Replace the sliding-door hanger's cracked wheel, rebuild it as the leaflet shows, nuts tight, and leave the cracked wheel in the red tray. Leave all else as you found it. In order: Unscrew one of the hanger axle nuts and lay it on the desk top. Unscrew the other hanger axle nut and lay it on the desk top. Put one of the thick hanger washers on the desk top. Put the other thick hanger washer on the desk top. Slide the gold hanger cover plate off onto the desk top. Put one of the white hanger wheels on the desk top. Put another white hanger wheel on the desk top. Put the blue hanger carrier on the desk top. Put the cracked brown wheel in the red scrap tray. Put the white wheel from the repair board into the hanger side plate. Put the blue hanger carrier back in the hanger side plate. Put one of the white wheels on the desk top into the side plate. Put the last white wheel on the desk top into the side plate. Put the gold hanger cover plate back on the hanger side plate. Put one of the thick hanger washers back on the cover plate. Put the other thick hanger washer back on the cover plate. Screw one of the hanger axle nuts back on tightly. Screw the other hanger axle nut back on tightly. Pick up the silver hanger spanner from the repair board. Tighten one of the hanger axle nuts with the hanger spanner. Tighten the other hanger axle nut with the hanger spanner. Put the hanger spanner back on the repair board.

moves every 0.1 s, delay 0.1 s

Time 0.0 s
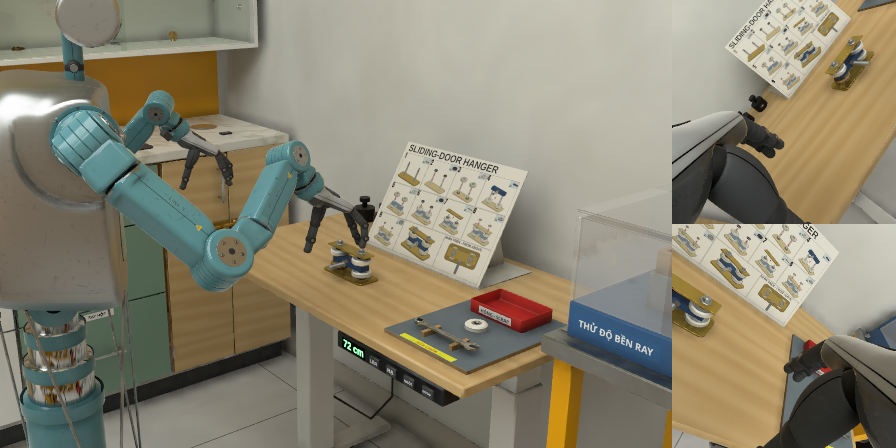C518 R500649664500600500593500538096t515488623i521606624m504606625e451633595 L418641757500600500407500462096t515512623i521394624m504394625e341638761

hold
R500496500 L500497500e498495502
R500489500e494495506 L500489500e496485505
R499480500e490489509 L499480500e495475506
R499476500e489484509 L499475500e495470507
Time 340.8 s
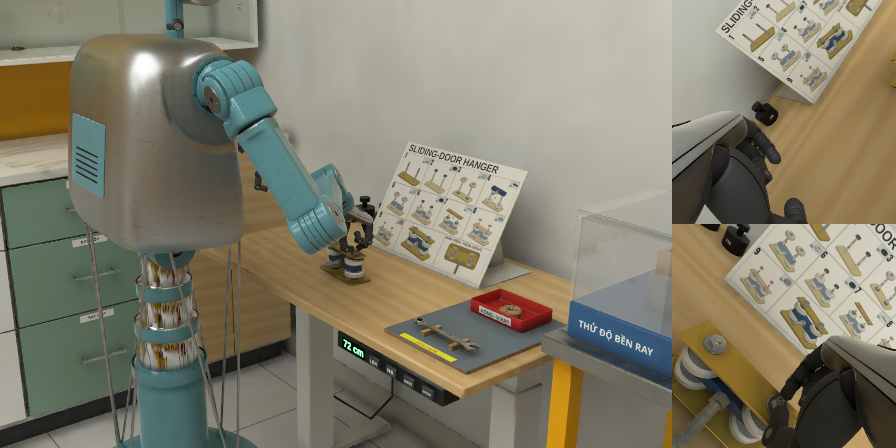C518 R512674720499600500585501552002t518534606i518558608m507544567e490630633 L459656790500600500404500470027t516482606i517424607m506456574e370594814

R498501499499558499500
R498501499499540499500
R499501500499517499500
hold
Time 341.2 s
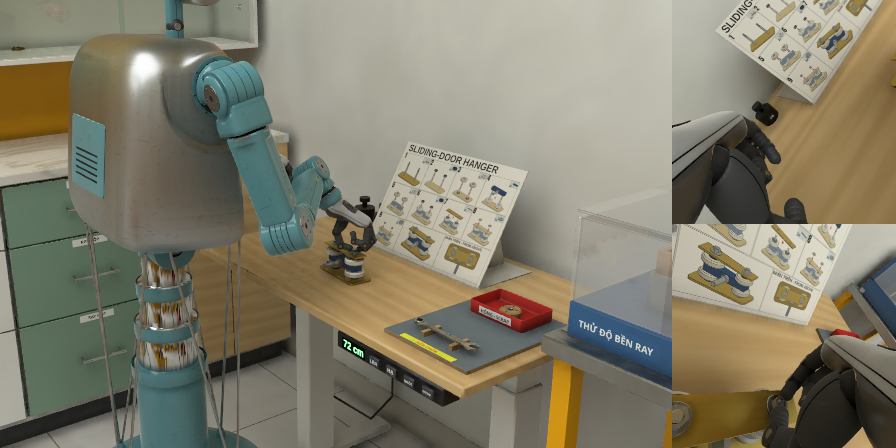C518 R512674719499600501598501479002t518534606i518558608m507544567e475638653 L459656790500600500404500470027t516482606i517424607m506456574e370594814

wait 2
Ri500499500
Rt500499500i500501500
hold
Rt500497501i500502500
Rt500497500i500503500
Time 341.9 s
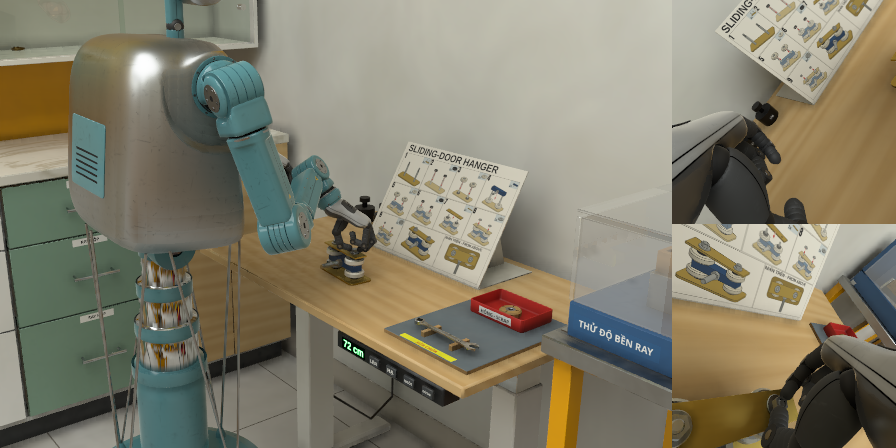C518 R512674719500600500597500476004t518532606i518559608m507544567e474638654 L459656790500600500404500470027t516482606i517424607m506456574e370594814

Rt500497500
Ri499503500m500500501
R500500500500499500500t500501500m500500504e505500498
R501500500500481500500t500501500m500500505e514497481
R502500501500458500500i500501500m500500505
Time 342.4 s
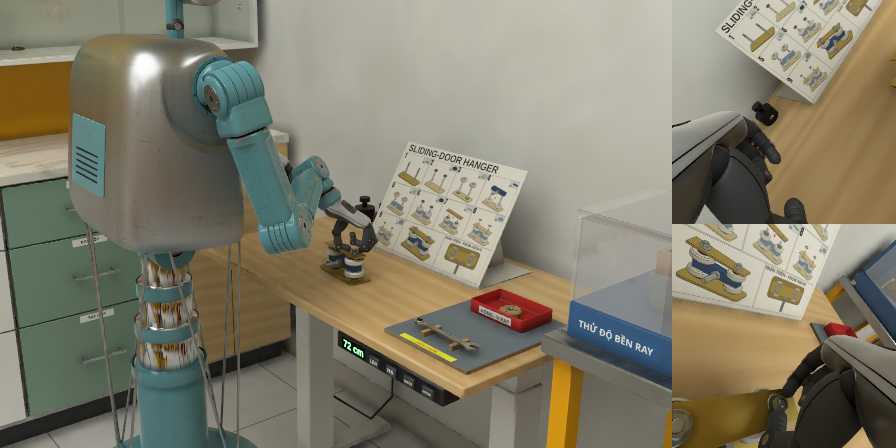C518 R512674719500600500597500476009t518530606i518562608m507544568e475638654 L459656790500600500404500470027t516482606i517424607m506456574e370595814

R501500500500445500500m500500502
R501499500500441501500m500500502e537475448
R501499501500440501500
R500499502501441501500
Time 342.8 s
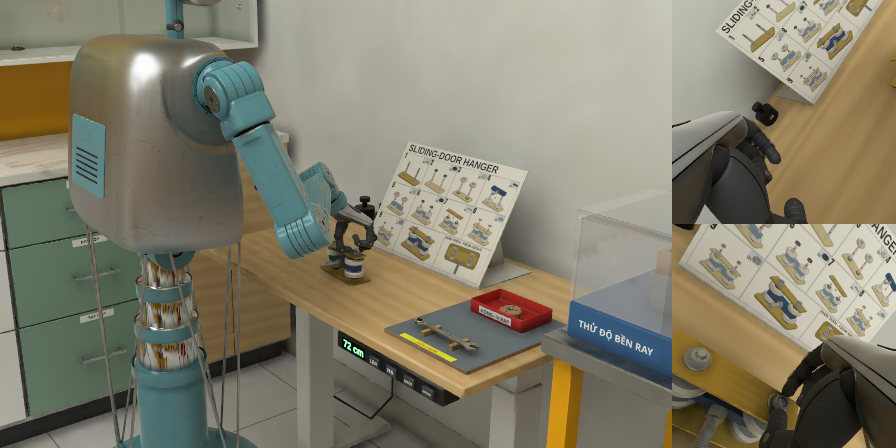C518 R512674720500600499589500545008t518530606i518563608m507543572e487632635 L459656790500600500404500470027t516482606i517424607m506456574e370595814

R500499502501443501500m500500501
R500499501501445501500
R500499501501448501500
R501499501501453501500e532466510
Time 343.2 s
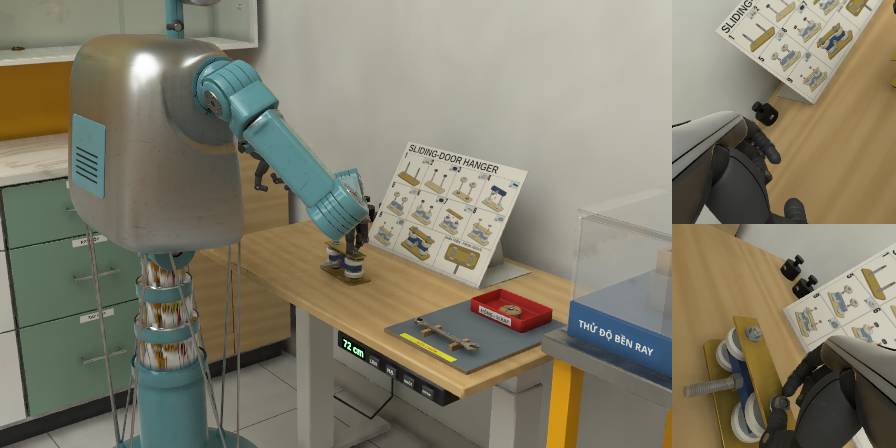C518 R512674720500600498526501597008t518530606i518563608m507543574e504616626 L459656790500600500404500470027t516482606i517424607m506456574e370595814

R501499502501456501500e528472519
R501499501501455501500e523478526
R499499502500452501500
R499499502500449501500
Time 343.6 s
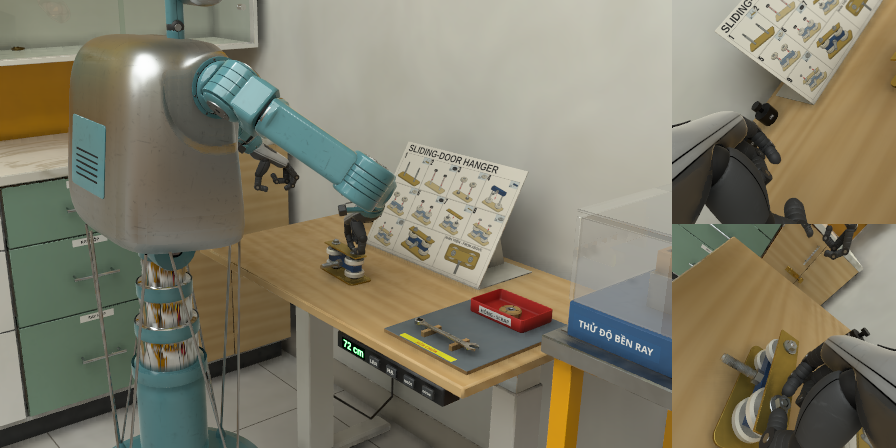C518 R512674721501600499460501591008t518530606i518563608m507543574e515605633 L459656790500600500404500470027t516482606i517424607m506456574e370595814

R498499501500445501500
R498499501500442501500
R498499501500440501500e500494559
R497499500500440500500
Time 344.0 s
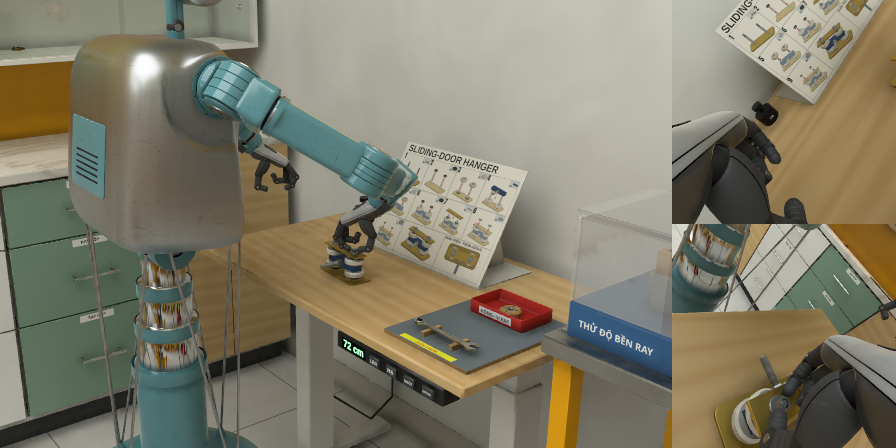C518 R512674721500600500407500536008t518530606i518563608m507543574e517605651 L459656790500600500404500470027t516482606i517424607m506456574e370595814

R498499500500441500500
R498499499499441500500
R499499499499441499500e489490540
R499499499499453499500
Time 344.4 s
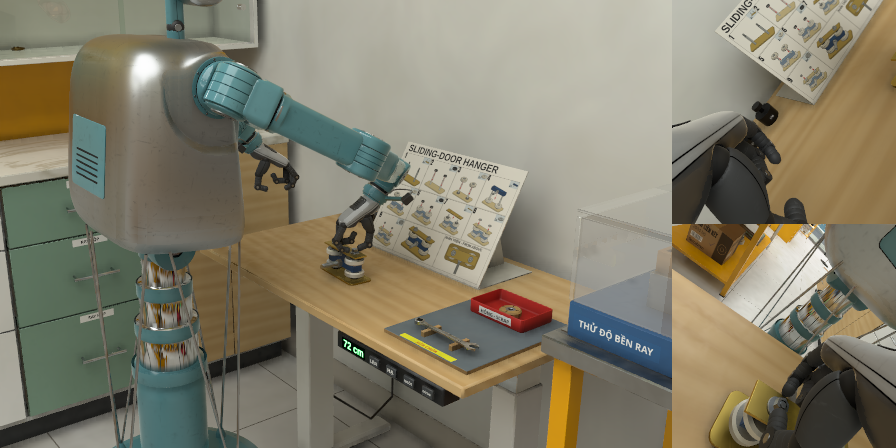C518 R511674721499600501412500452008t518530606i518563608m507543574e514602673 L459656790500600500404500470027t516482606i517424607m506456574e370595814

R500499499499476499500
hold
hold
R500500501
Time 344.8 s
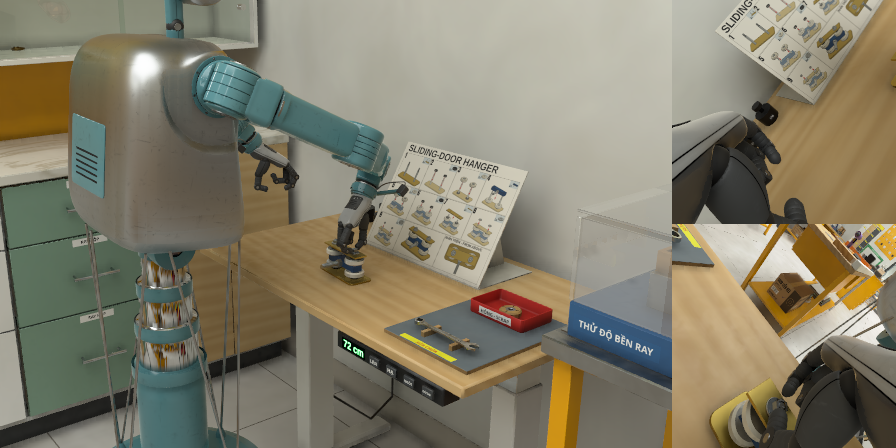C518 R511674720500600500440500420008t518530606i518563608m507543574e512600679 L459656790500600500404500470027t516482606i517424607m506456574e370594814

hold
hold
Rt500505500i501495500
hold
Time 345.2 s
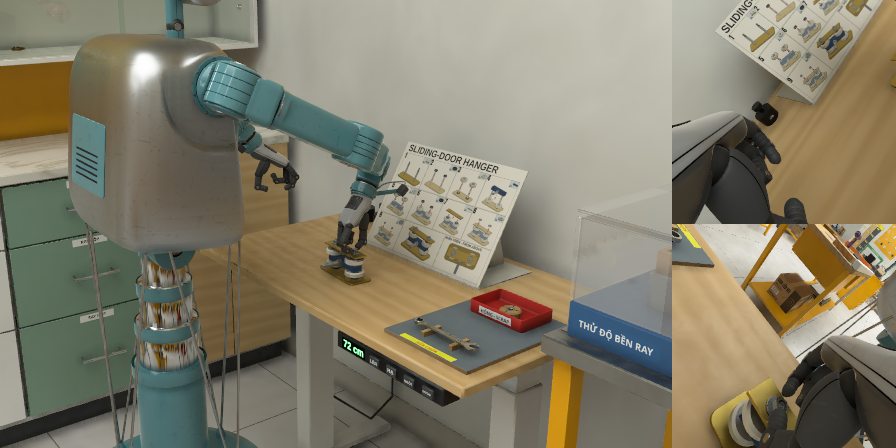C518 R511674720500600500440500420008t518531606i518563608m507543574e512600679 L459656790500600500404500470027t516482606i517424607m506456574e370594814

Ri501495500
Rt500498500i500495500
Ri500495500
Rt500500499i500499499
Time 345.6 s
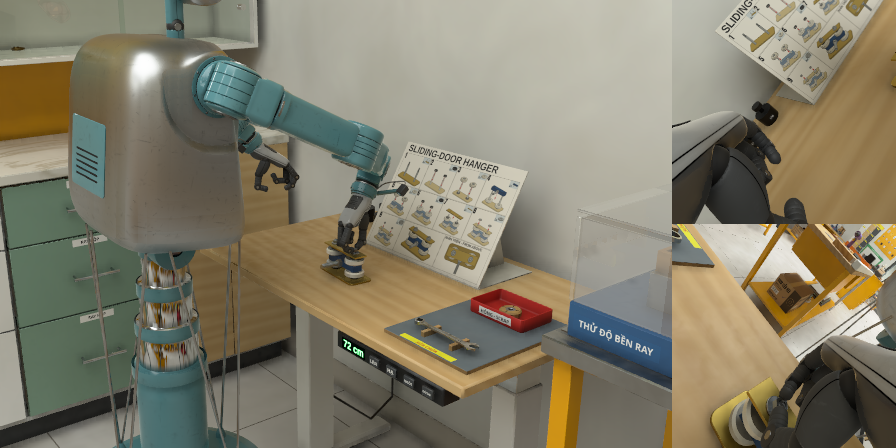C518 R511674721500600500439500420003t518532607i519557608m507543574e512600680 L459656790500600500404500470027t516482606i517424607m506456574e370594814

Rt500503498i500499498m500500497
hold
R500501500500513500500t500504499i500497499m500500497
R499501501500536500500t500502499m500500497
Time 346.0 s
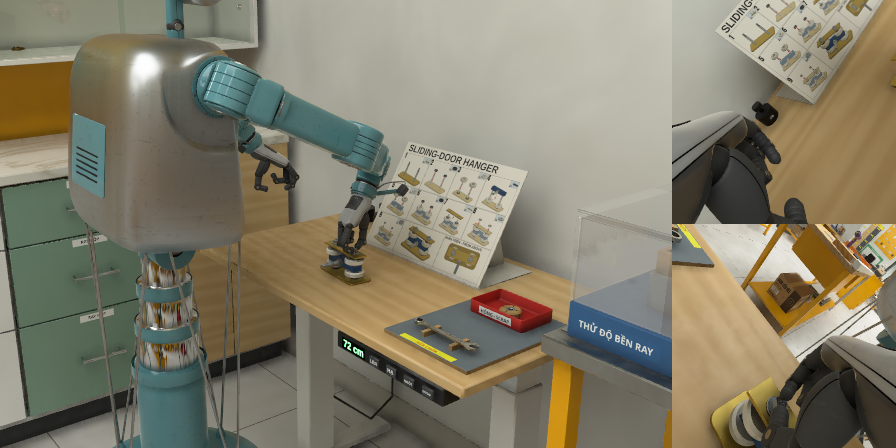C518 R511674721500600500438500422002t518533606i518558608m507543571e512600679 L459656790500600500404500470027t516482606i517424607m506456574e370594814

R500502501500552500500m500500497
R501502501500558501500t500502499m500500497e511507461
R501502500500559501500m500500497
R501501500500559500500
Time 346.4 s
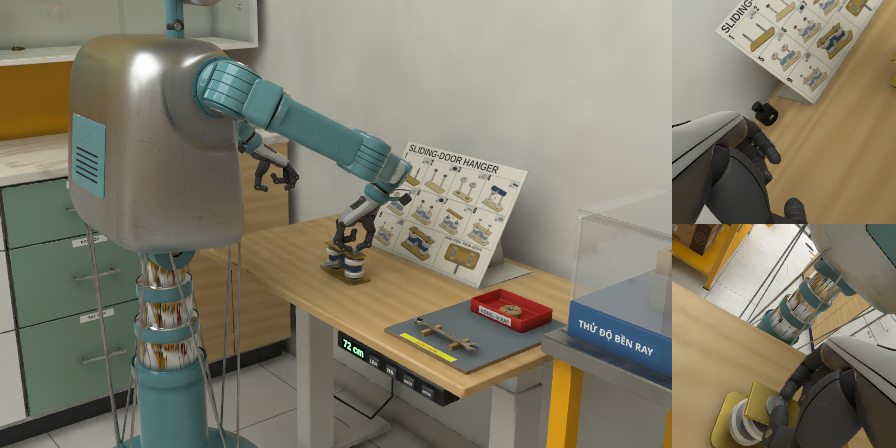C518 R511674721500600500401500485002t518534606i518557608m507544568e515602669 L459656790500600500404500470027t516482606i517424607m506456574e370595814

R501501500500559500500
R502502499500559500500e500502444
R502502499500557500500
R501502498501553500500
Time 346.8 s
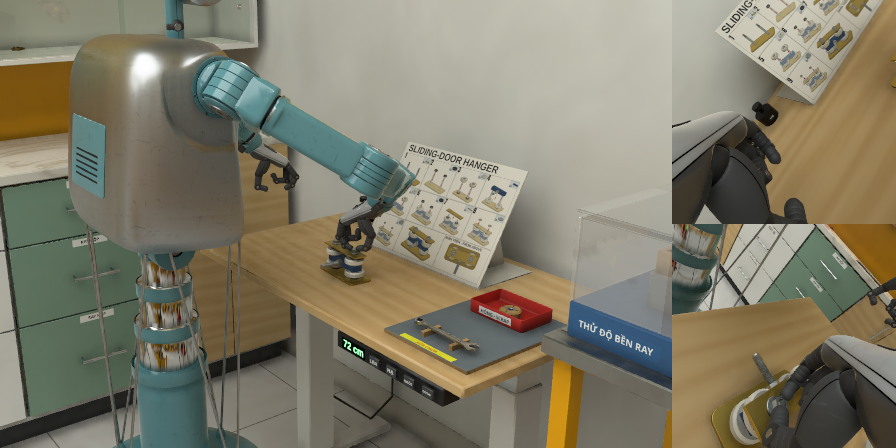C518 R512674721500600499424501565002t518534606i518558608m507544566e517604646 L459656790500600500404500470027t516482606i517424607m506456574e370595814

R500501499501550501500e489506462
R499501499501547501500e480519468
R500501499501546500500
R499501498500547499500e474526483
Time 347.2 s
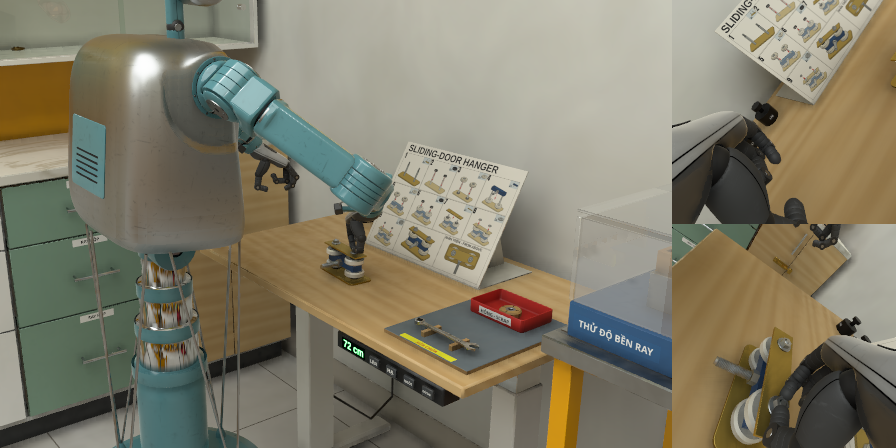C518 R512674721499600499485501599002t517534606i518558608m507544566e513607630 L459656790500600500404500470027t516482606i517424607m506456574e370595814

R500501499500549499500
R500501499500552499500
R500501499500555499500
R499501498500558499500
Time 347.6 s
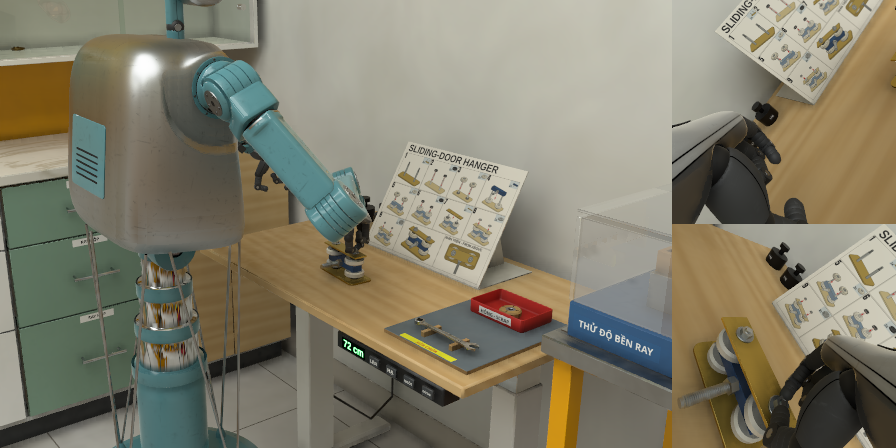C518 R512674720499600499555502584001t517534606i518558608m507544566e501619626 L459656790500600500404500470027t516482606i517424607m506456574e370595814

R499501498500559498500t501501500i501496497m500501500
R499501499499560498500
R499501499499560499500e464521554
R498500499499552499500
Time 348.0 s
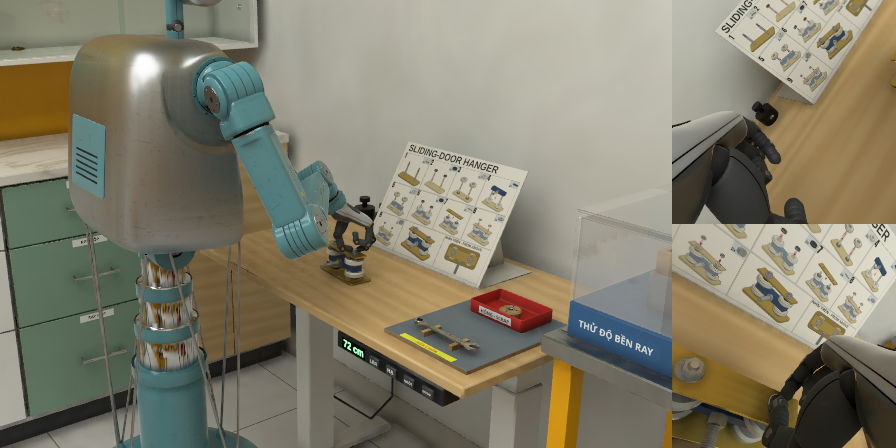C518 R512674720499600500599501513002t518534606i519557608m507544566e483634641 L459656790500600500404500470027t516482606i517424607m506456574e370595814

R498500500499531499500
R499500500
hold
hold
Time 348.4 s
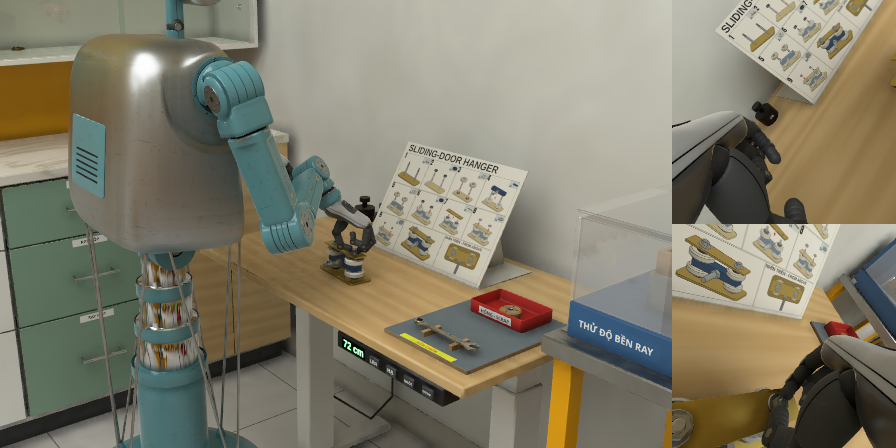C518 R511674720499600500597501475002t518534606i519558608m507544566e476637654 L459656790500600500404500470027t516482606i517424607m506456574e370595814

Rt500501500i501497499
Rt500501500i500499500
Rt500499500i500501500
Rt500498500i500502500
Rt500497500i500502500
Rt500497500i500503500
Ri499503500
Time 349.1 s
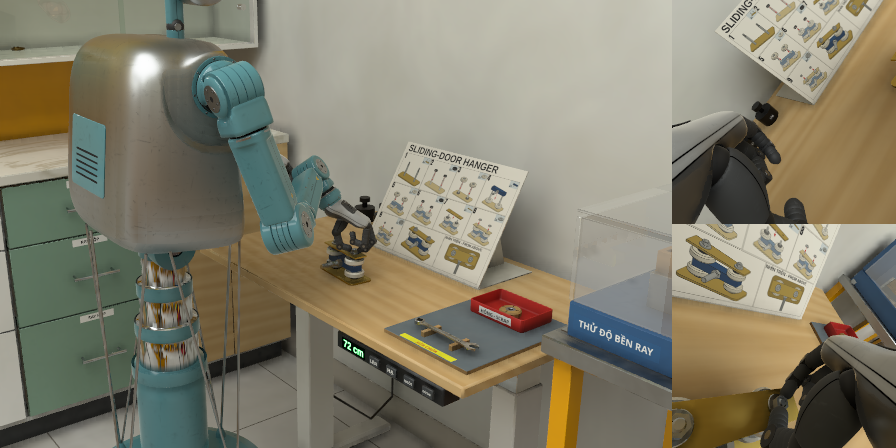C518 R511674720499600500597500475005t518532606i519560608m507544566e476637654 L459656790500600500404500470027t516482606i517424607m506456574e370595814

hold
R501500500500493500500
R502500500500472500500i500501499
R502500501501452500500i500501499m500500502e528488453
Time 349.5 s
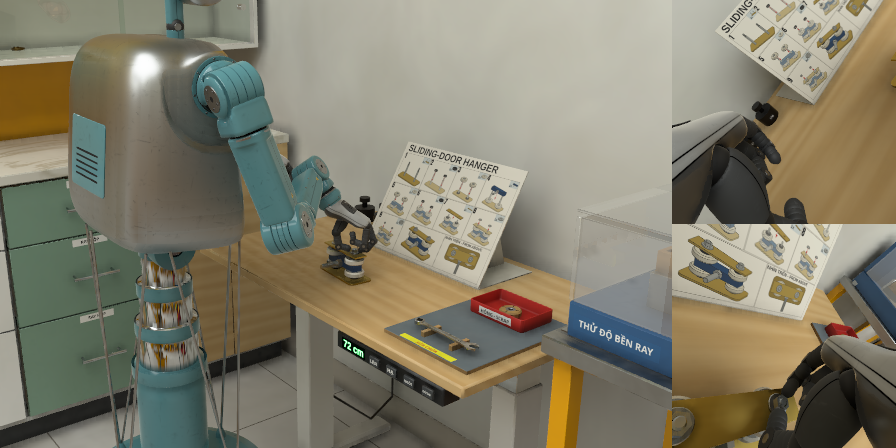C518 R511674720500600499598500479008t518530606i518562608m507544566e476637653 L459656790500600500404500470027t516482606i517424607m506456574e370595814

R501500501501442500500i500501500m500499505
R501499501501441501500m500500505
R500499502501441501500m500499505
R500499502501441501500e543460470
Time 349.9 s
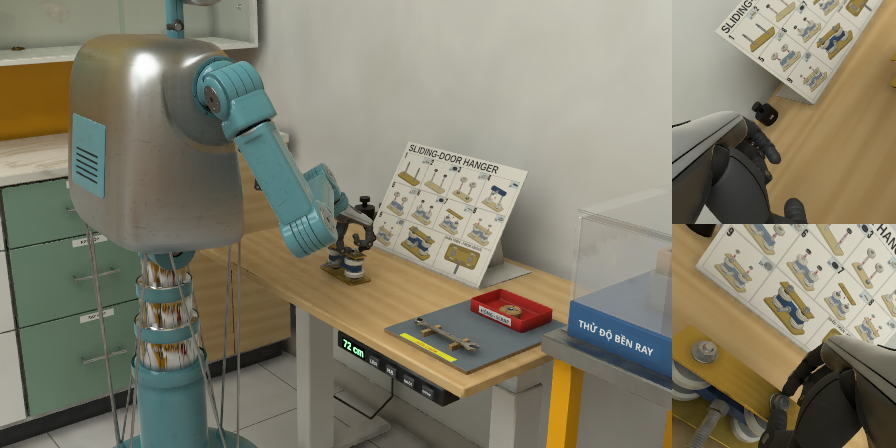C518 R512675720500600499585501553009t518530606i518563608m507544570e489630634 L459656790500600500404500470027t516482606i517424607m506456574e370595814

R501499501501443501500m499500502
R501499501501447501500m499500501
R501498502501451501500m500500501
R501498502501455501500m500500501
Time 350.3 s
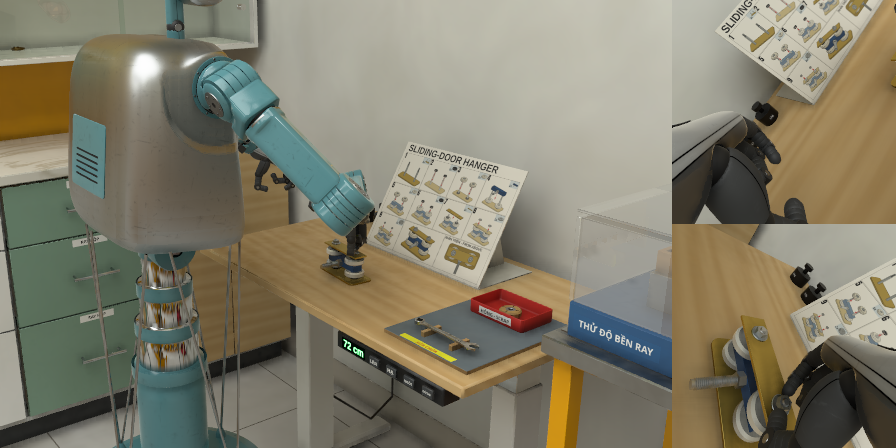C518 R512675720500600499518501598009t518530606i518564608m506543573e506614626 L459656790500600500404500470027t516482606i517424607m506456574e370595814

R501498502501456501500
R500499502501455501500
R500499502500453501500
R499499502500449501500
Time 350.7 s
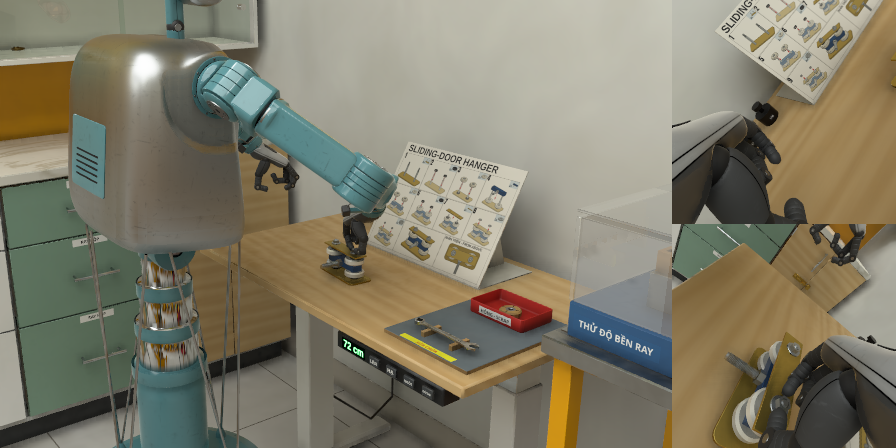C518 R512675721501600499454501589008t518530606i518564608m506543574e514607634 L459656790500600500404500470027t516482606i517424607m506456574e370595814

R498499501500444501500
R497499500500442501500
R498499500500441500500e500492558
R498499500500441500500
